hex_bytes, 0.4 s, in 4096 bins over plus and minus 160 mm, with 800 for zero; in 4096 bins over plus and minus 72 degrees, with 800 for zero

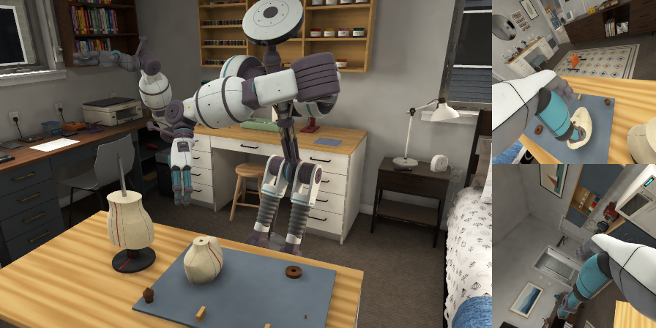R -564 80 1359, -13 -6 -99, -99 -2 14, 119, tips 21 -14 152, 30 130 154, 6 130 155. L -218 462 984, -11 99 -5, -33 1 94, 76, tips 21 -10 153, 30 -106 154, 6 -107 154. Camera 754, -1 35 94, 100 2 0

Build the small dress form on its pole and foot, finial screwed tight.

8007FF8038008008000008008008008008008008008008005C468CB6B8188CD7265C6800800800800800800800800800
